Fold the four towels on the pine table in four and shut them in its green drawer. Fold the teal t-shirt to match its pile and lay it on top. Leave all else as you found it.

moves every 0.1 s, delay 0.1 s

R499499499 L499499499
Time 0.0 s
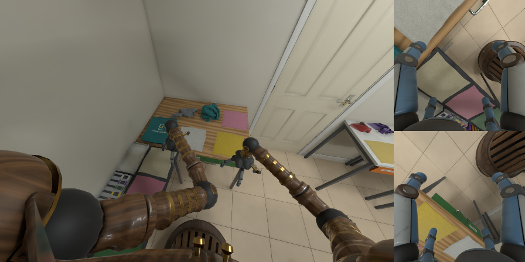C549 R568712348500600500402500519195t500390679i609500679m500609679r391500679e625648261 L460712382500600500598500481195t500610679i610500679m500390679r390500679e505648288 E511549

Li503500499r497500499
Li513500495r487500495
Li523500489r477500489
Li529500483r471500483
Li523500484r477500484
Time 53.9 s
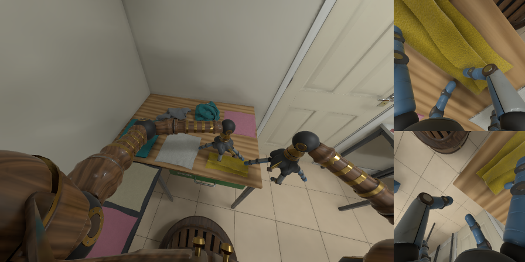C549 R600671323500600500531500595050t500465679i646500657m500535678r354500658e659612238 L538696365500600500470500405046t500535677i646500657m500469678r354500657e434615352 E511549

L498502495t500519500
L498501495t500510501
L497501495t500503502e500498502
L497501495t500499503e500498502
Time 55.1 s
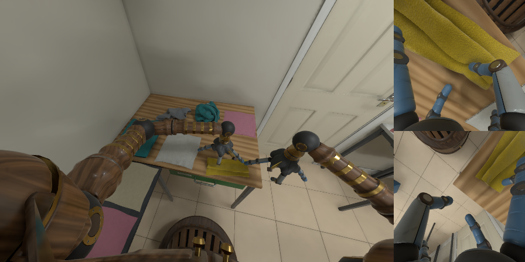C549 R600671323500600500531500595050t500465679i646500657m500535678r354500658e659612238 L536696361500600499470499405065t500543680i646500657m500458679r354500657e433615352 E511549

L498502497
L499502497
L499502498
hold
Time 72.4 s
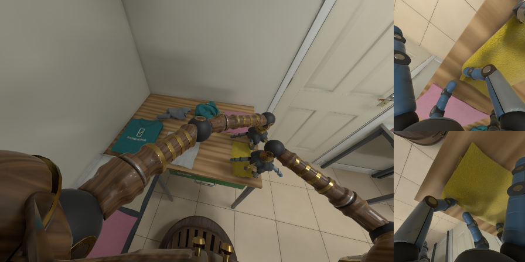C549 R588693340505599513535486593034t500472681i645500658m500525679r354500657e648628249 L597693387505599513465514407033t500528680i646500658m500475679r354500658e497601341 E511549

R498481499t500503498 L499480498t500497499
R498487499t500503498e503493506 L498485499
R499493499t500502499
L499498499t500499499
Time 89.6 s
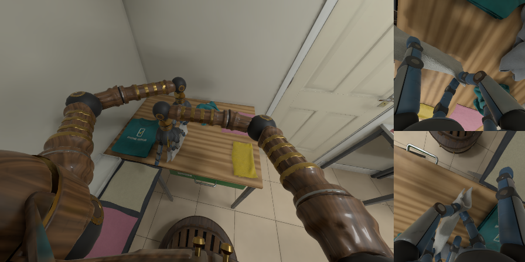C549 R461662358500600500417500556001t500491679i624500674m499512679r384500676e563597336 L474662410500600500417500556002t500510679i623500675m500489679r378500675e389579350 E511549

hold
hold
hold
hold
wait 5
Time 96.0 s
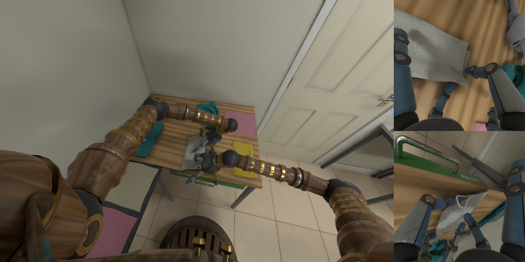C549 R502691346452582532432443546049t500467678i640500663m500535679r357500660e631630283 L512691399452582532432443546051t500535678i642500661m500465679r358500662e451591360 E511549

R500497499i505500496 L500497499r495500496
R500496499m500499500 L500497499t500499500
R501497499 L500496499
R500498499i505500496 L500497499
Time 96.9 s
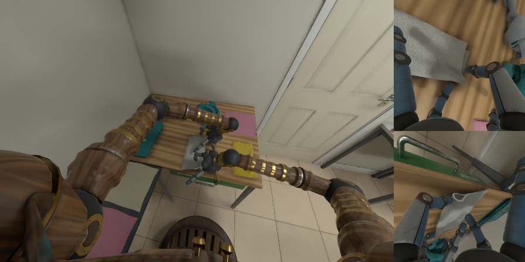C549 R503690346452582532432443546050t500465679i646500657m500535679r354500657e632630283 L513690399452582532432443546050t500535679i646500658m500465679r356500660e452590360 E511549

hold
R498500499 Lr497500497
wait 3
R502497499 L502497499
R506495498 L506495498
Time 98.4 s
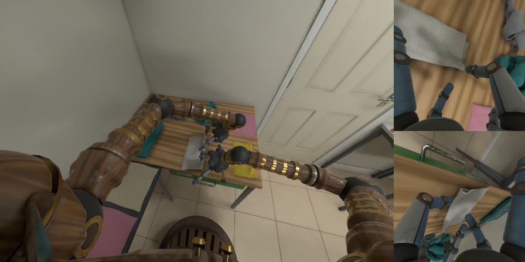C549 R513683344458586529429449548050t500465679i646500657m500535679r354500657e638620285 L523683397458586528429449549050t500535679i646500658m500465679r356500660e455587361 E511549

R502488500490500486500 L502488500491500486500e470499503
R502488500490500485500 L502488499491499485500e470501502
R502488499491500485500 L502488499491499485500
R502488499491500485500 L502487500490500486500
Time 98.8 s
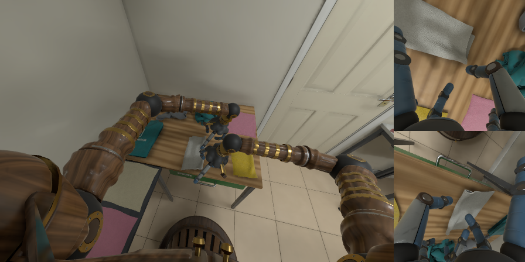C549 R515678343477596516421472554050t500465679i646500657m500535679r354500657e631608302 L525678396477596516420472553050t500535679i646500658m500465679r356500660e443587361 E511549

R502488500490500485500 L502488499490500486500
R501488500490500486500 L502489499491500486500
R501491499492500489500 L501491499493500488500
R501493499495500492500 L501493500495500491500
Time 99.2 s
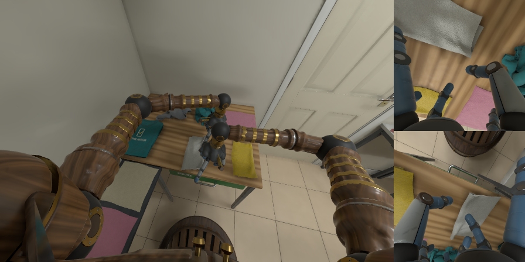C549 R517674343496600502417495556050t500465679i646500657m500535679r354500657e621600315 L527674396496600503417495556050t500535679i646500658m500465679r356500660e432590360 E511549

R501496499497500495500
L500498499499500499500
hold
hold
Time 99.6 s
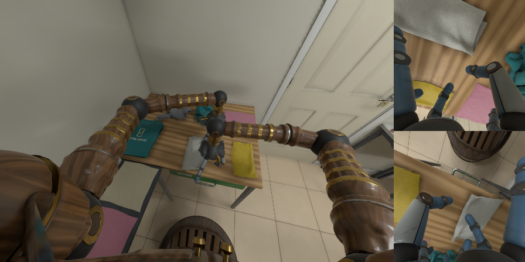C549 R518673343500600500417500556050t500465679i646500657m500535679r354500657e618598317 L528673396500600500417500556050t500535679i646500658m500465679r356500660e430591360 E511549

Li504500496r496500496
Li499500501r498500498
Li489500509r511500509
hold
Li489500509r512500509
Li488500508r512500508
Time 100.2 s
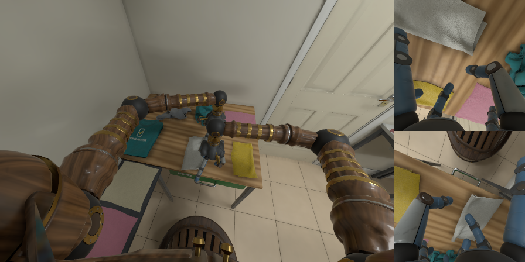C549 R518673343500600500417500556050t500465679i646500657m500535679r354500657e618598317 L528673396500600500417500556050t500535679i637500665m500465679r365500667e430591360 E511549

Li488500508r512500508
Li488500508r513500507
Li487500507r513500507
Li487500507r513500506
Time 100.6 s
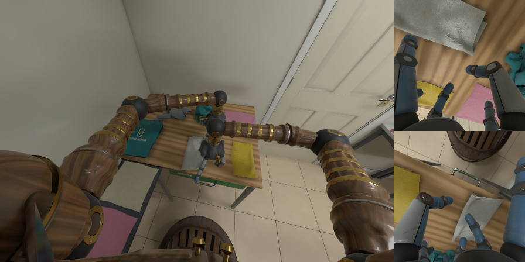C549 R518673343500600500417500556050t500465679i646500657m500535679r354500657e618598317 L528673396500600500417500556050t500535679i624500674m500465679r380500676e430591360 E511549

Li487500506r513500506
Li487500506r514500505
R501499499500499500500 L500499499500499500500i486500505r514500505
R507499501500496500500 L501499501500496500500i486500505r514500504
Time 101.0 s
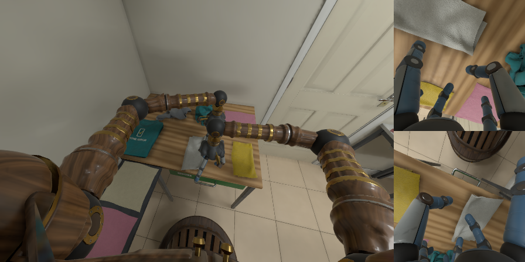C549 R518673343500600500417500556050t500465679i646500657m500535679r354500657e618598317 L528673396500600500417500556050t500535679i608500682m500465679r396500683e430591360 E511549

R515499504500492500500e512491495 L502499504500493500500i486500504r514500504e506499501
R525499507500488500500 L503499508500488500500i486500504r514500503e509499501
R533498509501485500500 L503498510500484500500i486500503r514500503e511500501
R536498510500484500500 L504498510500483500500i486500503r514500502
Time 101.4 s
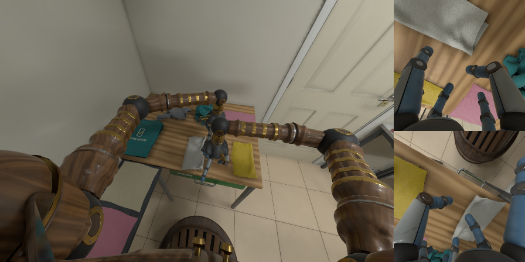C549 R526673345500600500410500543050t500465679i646500657m500535679r354500657e626593313 L529673399500600500410500543050t500535679i591500687m500465679r413500688e433590360 E511549

R536498511500483500500 L504498509501483500500i486500502r514500502
R535498513500483500500 L504498508501483500500i486500502r514500501
R535498514500484499500 L504498508500483500500i486500501r514500501
R534498515500484499500e518486487 L504498506500484500500i486500501r514500500
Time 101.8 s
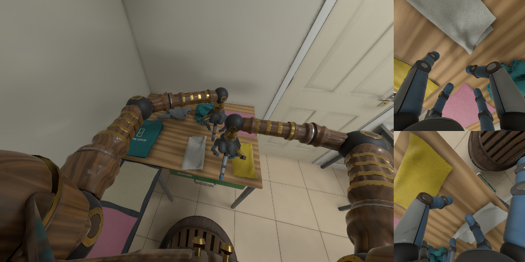C549 R542672351500600500402500519050t500465679i646500657m500535679r354500657e636588306 L530672403500600500402500518050t500535679i575500690m500465679r429500690e436591360 E511549

R534498516500483500500e515487488 L504498505501484500500i486500500r514500500
R535498517500483500500e514488488 L505498505501483500500i486500500r514500499
R533498517501483500500 L505498504501483499500i486500499r514500499
R533498518501483500500 L505498502500483499500i486500499r514500498e509500500
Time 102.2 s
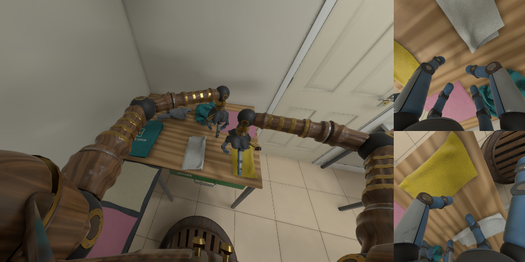C549 R557672358500600499400500492050t500465679i646500657m500535679r354500657e643582300 L533672406500600500400500492050t500535679i558500690m500465679r446500690e439592360 E511549

R532498519500484499500 L506498502500483500500i486500498r514500498
R531498520500484499500 L507498501501484500500i486500498r514500497
R531498521501483500500 L507499500501484500500i486500497r514500497
R531498522501483500500 L507498499500483500500i486500497r514500496
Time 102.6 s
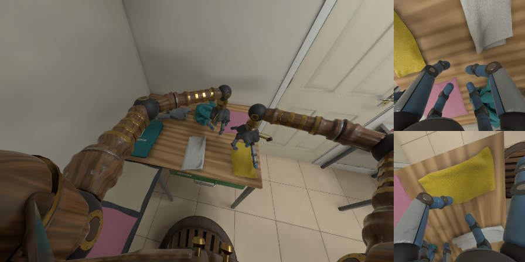C549 R572671367500600499406499467050t500465679i646500657m500535679r354500657e646579296 L536671407500600500405500467050t500535679i541500688m500465679r463500687e443592360 E511549

R529498523501484499500e500494501 L508498498500483500500i486500496r513500496
R528498523500484499500e498493504 L509498498500483500500i487500496r513500495
R527498523500483500500e497495505 L510498498500483500500i487500495r513500495
R526498524501483500500 L511498497500483500500i487500495r513500494
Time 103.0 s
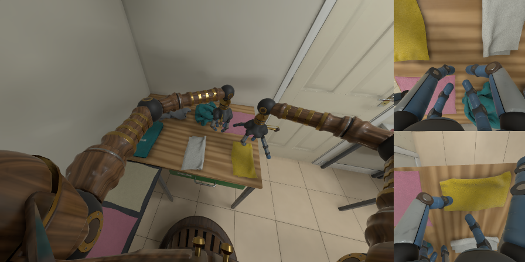C549 R585671378500600499417499444050t500465679i646500657m500535679r354500657e646576297 L540671407500600500418499443050t500535679i525500684m500465679r479500682e447593360 E511549

R526497525501484499500 L512497497501484499500i487500494r512500494e514499499
R525497525501484499500 L513498496501484499500i488500494r512500493e515499499
R523497525501484500500 L512498496500484500500i488500493r512500493
R519498520501487500500 L510498496500487500500i488500493r512500492
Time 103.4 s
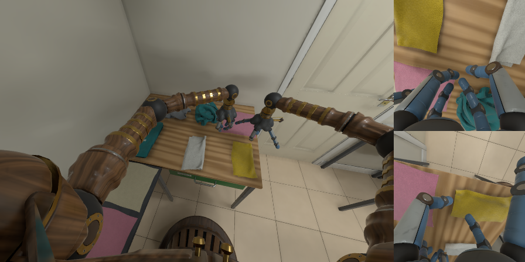C549 R597670389500600499434499424050t500465679i646500657m500535679r354500657e644576299 L546670406500600500435500424050t500534679i510500677m500465679r493500675e453592359 E511549

R513498514501491499500 L508498497500491500500i488500493r511500492
R506498506501495499500 L503499498500495500500i488500493r511500492
Lr511500492
R499499499 Li488500493
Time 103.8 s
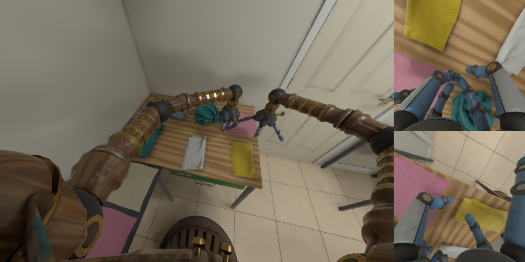C549 R602670394500600499444499417050t500465679i646500657m500535679r354500657e643576300 L549670405499600499444499417050t500534679i509500676m500465679r495500674e455593359 E511549

hold
Lr492500503
Lr494500501
Li488500492r494500501
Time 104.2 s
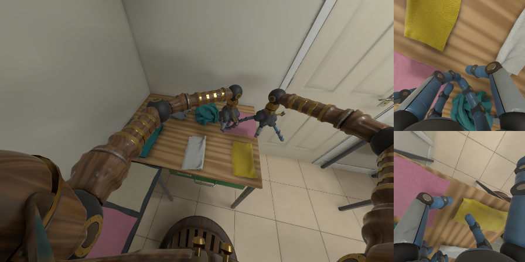C549 R602670394500600500444500417050t500465679i646500657m500535679r354500657e643576300 L549670405500600500444499417050t500534679i504500674m500465679r488500676e455593359 E511549

Li489500492r494500500
Li489500492r494500500
Li489500492r494500500
Li490500491r494500500
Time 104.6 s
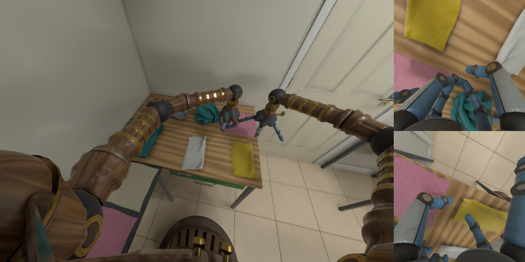C549 R602670394500600500444500417050t500465679i646500657m500535679r354500657e643576300 L549670405500600500444499417050t500534679i493500666m500465679r479500677e455593359 E511549

Li490500491r494500500
Li490500491r494500500
Li491500490r494500500
Li493500491r493500500
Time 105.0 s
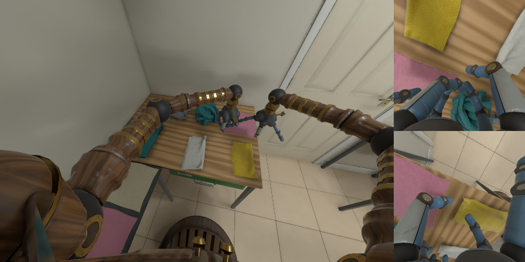C549 R602670394500600500444500417050t500465679i646500657m500535679r354500657e643576300 L549670405500600500444499417050t500534679i482500656m500465679r472500677e455593359 E511549

Li495500493r493500501
Li496500494r492500501
Li502500500r491500502
Li498500495r491500501
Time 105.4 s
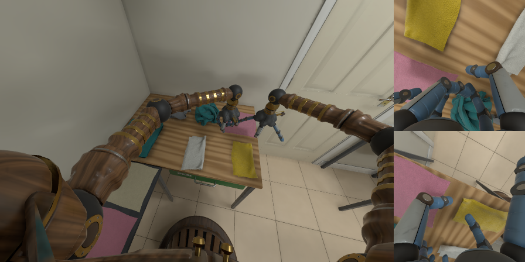C549 R602670394500600500444500417050t500465679i646500657m500535679r354500657e643576300 L549670405500600500444499417050t500534679i477500648m500465679r463500678e455593359 E511549

Li498500495r491500501
Li497500494r491500501
Li498500495r491500501
Li499500495r491500501
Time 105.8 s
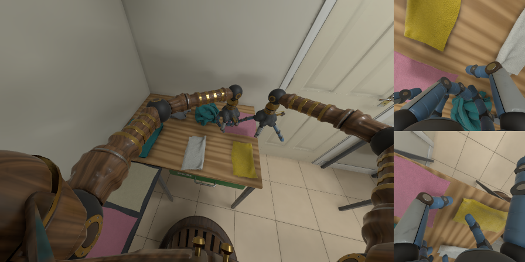C549 R602670394500600500444500417050t500465679i646500657m500535679r354500657e643576300 L549670405500600500444499417050t500535679i475500642m500465679r453500679e455593359 E511549

Li499500495r491500500
Li499500495r491500500
Li499500495r491500500
Li499500495r490500500
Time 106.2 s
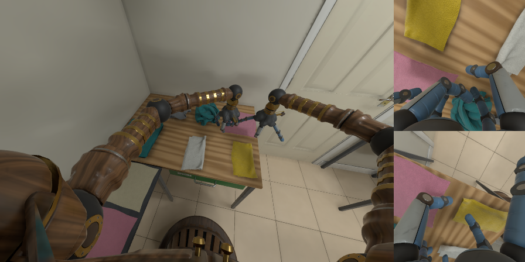C549 R602670394500600500444500417050t500465679i646500657m500535679r354500657e643576300 L549670405500600500444499417050t500535679i474500636m500465679r442500680e455593359 E511549

Li499500495r490500500
Li499500495r491500499
Li500500496r492500499
Li500500496
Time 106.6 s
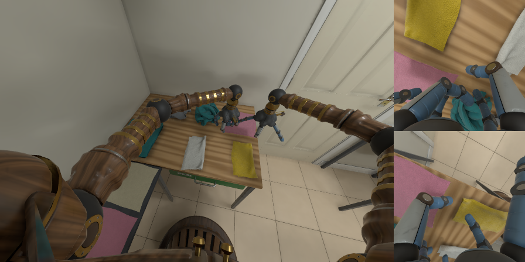C549 R602670394500600500444500417050t500465679i646500657m500535679r354500657e643576300 L549670405500600500444499417050t500535679i473500630m500465679r431500679e455593359 E511549

Li500500496 B504500500
Li500500496 B511499500
Li500500496r499500500 B518499500
Li500500496 B524499500
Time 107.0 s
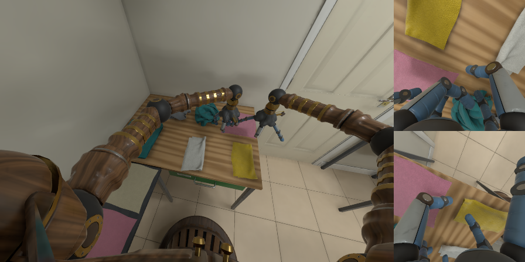C549 R602670395500600500444500417050t500465679i646500657m500535679r354500657e643576302 L549670406500600500444500417050t500535679i473500625m500465679r428500679e455593360 E511549

Li500500496 B530498500
Li500500496 B534498500
Li500500496 B536498500
Li501500496 B537498500
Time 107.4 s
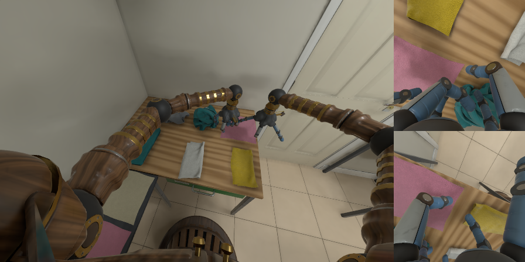C549 R602670395500600500444500417050t500465679i646500657m500535679r354500657e643576301 L549670405500600499444499417050t500535679i473500620m500465679r428500679e455593359 E511549

Li501500496 B537497500
Li501500496 B535497500
Li501500496 B531498500
B526499500
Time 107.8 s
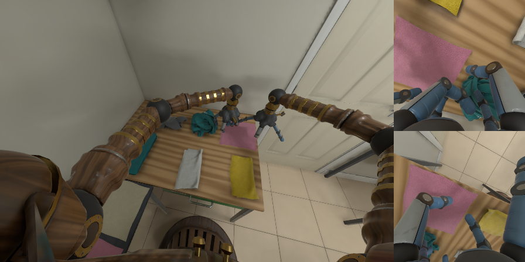C549 R602670394500600500444500417050t500465679i646500657m500535679r354500657e643576300 L549670404500600499444499417050t500535679i474500615m500465679r428500679e454593358 E511549

B520499500
B514499500
hold
hold
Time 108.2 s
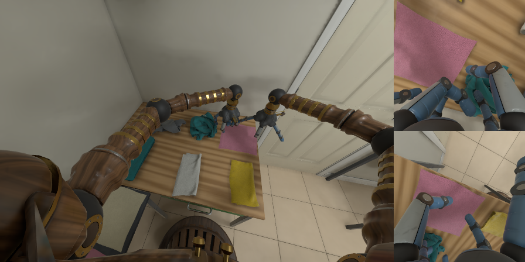C549 R602670394500600500444500417050t500465679i646500657m500535679r354500657e643576299 L549670404500600499444499417050t500535679i474500613m500465679r428500679e454593358 E511549

hold
hold
hold
hold
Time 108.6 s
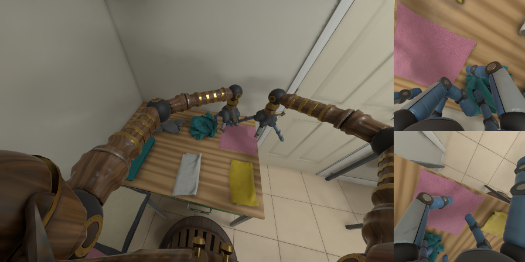C549 R602670395500600500444500417050t500465679i646500657m500535679r354500657e643576301 L549670405500600500444499417050t500535679i474500613m500465679r428500679e455593359 E511549

hold
hold
hold
hold
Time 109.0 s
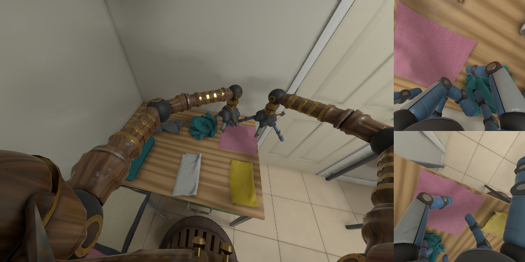C549 R602670394500600500444500417050t500465679i646500657m500535679r354500657e643576300 L549670405500600500444499417050t500535679i474500613m500465679r428500679e455593359 E511549

hold
Rr506500505
Rr511500509
Rr512500509
Rr512500508
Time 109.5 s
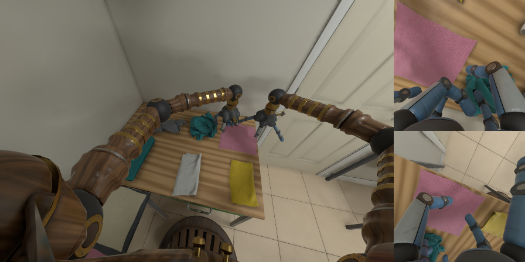C549 R602670394500600500444500417050t500465679i646500657m500535679r361500663e643576300 L549670405500600499444499417050t500535679i474500613m500465679r428500679e455593359 E511549

Rr512500508
Rr512500507
Rr513500507
Rr513500506
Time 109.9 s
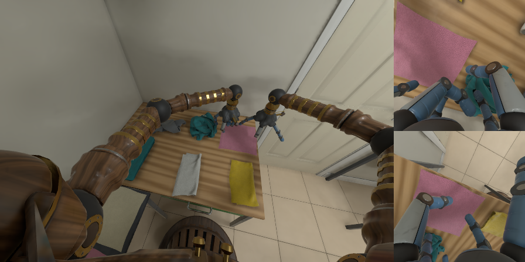C549 R602670394500600500444500417050t500465679i646500657m500535679r376500672e643576300 L549670405500600500444499417050t500535679i474500613m500465679r428500679e455593359 E511549

Rr513500506
Rr513500505
Rr513500505
Rr514500504
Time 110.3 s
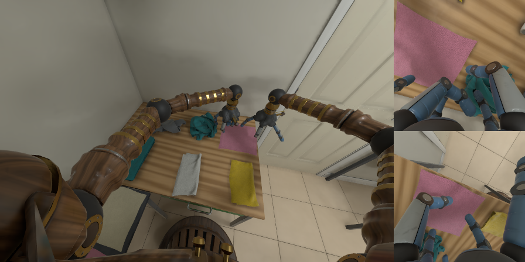C549 R602670394500600500444500417050t500465679i646500657m500535679r391500679e643576300 L549670405500600500444499417050t500535679i474500613m500465679r428500679e455593359 E511549

Rr514500504
Rr514500503
R499498499r514500503
Rr514500502
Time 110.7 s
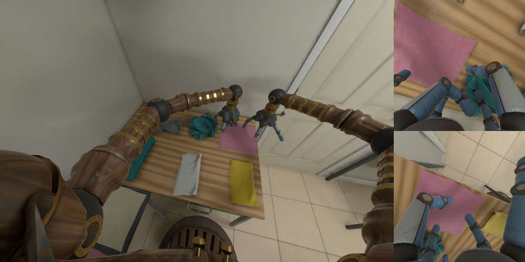C549 R602670394500600500444500417050t500465679i646500657m500535679r408500684e643576300 L549670405500600500444499417050t500535679i474500613m500465679r428500679e455593359 E511549

Rr514500502
Rr514500501
Rr514500501
Rr514500500 Lr511500500
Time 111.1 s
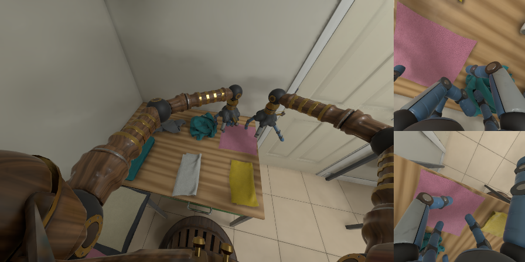C549 R602670394500600500444500417050t500465679i646500657m500535679r424500686e643576300 L549670405500600500444499417050t500535679i474500613m500465679r428500679e455593359 E511549

Rr514500500
Rr514500499 Lr510500500
Rr514500499 Lr509500500
Rr514500498 Lr508500500
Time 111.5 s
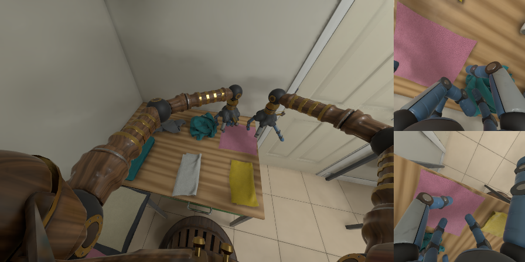C549 R602670394500600500444500417050t500465679i646500657m500535679r441500686e643576300 L549670405500600500444499417050t500535679i474500613m500465679r438500679e455593359 E511549

Rr513500498 Lr506500500
Rr513500497
Rr513500497
Rr513500496
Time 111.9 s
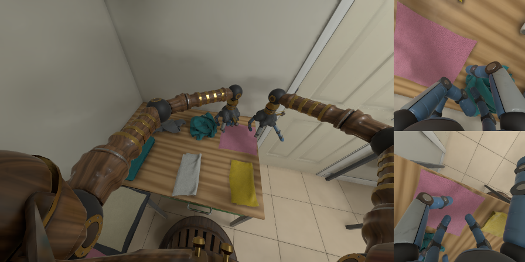C549 R602670394500600500444500417050t500465679i646500657m500535679r457500683e643576300 L549670405500600500444499417050t500535679i474500613m500465679r445500679e455593359 E511549

Rr513500496
Rr513500495
Rr512500495
Rr512500494
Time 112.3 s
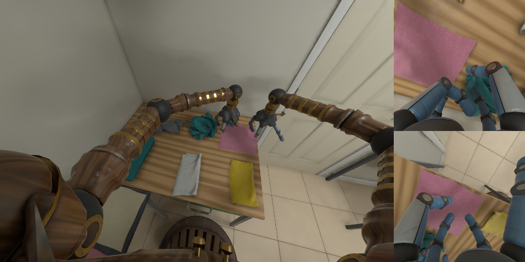C549 R602670394500600500444500417050t500465679i646500657m500535679r473500678e643576300 L549670405500600500444499417050t500534679i474500613m500465679r445500679e455593359 E511549

Rr512500494
Rr511500494
Rr511500493
Rr511500493 L498499499
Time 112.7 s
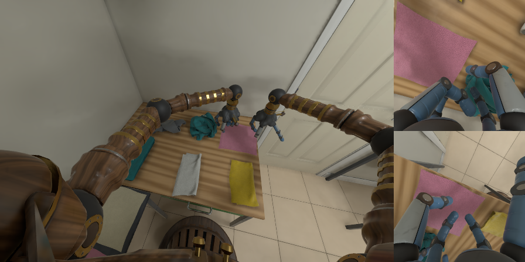C549 R602670394500600500444500417050t500465679i646500657m500535679r486500671e643576300 L549670405500600500444499417050t500534679i474500613m500465679r445500679e455593359 E511549

Rr511500492
Rr510500492
Rr510500492
Rr509500491
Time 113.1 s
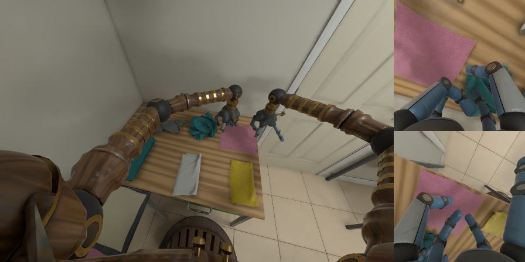C549 R602670394500600500444500417050t500465679i646500657m500535679r499500661e643576300 L549670405500600500444499417050t500534679i474500613m500465679r445500679e455593359 E511549

R499502500500497500500r509500491 L499502501500497500500
R500506502500494500500r509500491 L500506503500494500500
R502511504500490500500r508500491 L501511506500490500500
R503513505500488500500r508500490 L501514509501488500500
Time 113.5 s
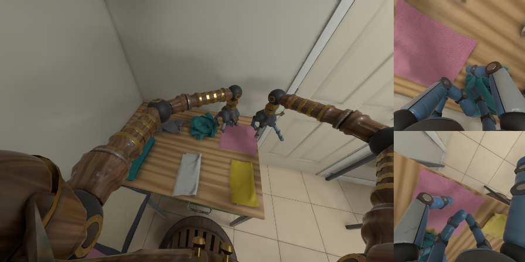C549 R603672395500600500449500414050t500465679i646500657m500535679r510500651e642578301 L549672406500600499449499414050t500535679i474500613m500465679r445500679e457594358 E511549

R503515505500487500500r507500490 L501515509501487499500
R503514505501486499500r507500490 L501515508501486499500
R502515504501487499500r507500490 L501515507501487500500
R501515503501489500500r506500490e492509507 L500515506501489500500
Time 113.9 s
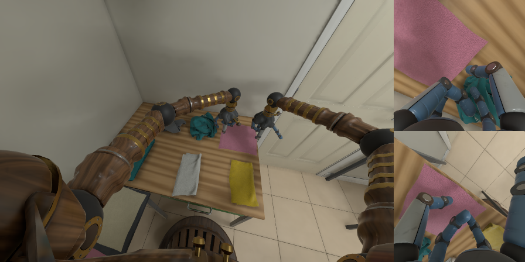C549 R604679398500600500468500405050t500465679i646500657m500535679r519500639e640582303 L550679410500600500468500405050t500534679i474500613m500465679r445500679e461598356 E511549

R501516502501494500500r506500489e492509507 L499516504
R500516501r505500489e492511506 L500517502501498499500
R499517500r504500491 L500517501
R499517499r502500493 L498517500500500500500
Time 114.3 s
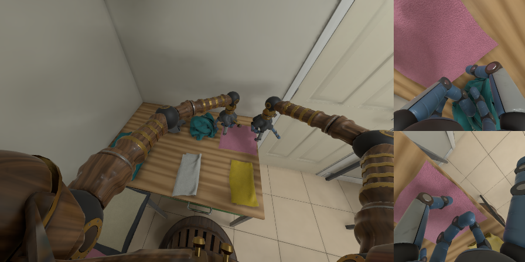C549 R605687399500600500476500403050t500465679i646500657m500535679r526500626e638586304 L551687412500600500476500403050t500534679i474500614m500465679r445500679e464601354 E511549

R499514498r501500494 L499514498
R500510499r500500495 L499510498
Rr500500495
Rr499500496 L498500499
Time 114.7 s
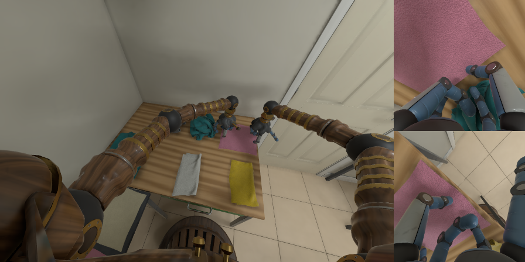C549 R605693399500600500476500403050t500465679i646500657m500535679r527500619e637589304 L550693412500600500476500403050t500535679i474500614m500465679r445500679e466603353 E511549

Rr499500496
R499499499r499500496
hold
R499500499r500500499 L499500499
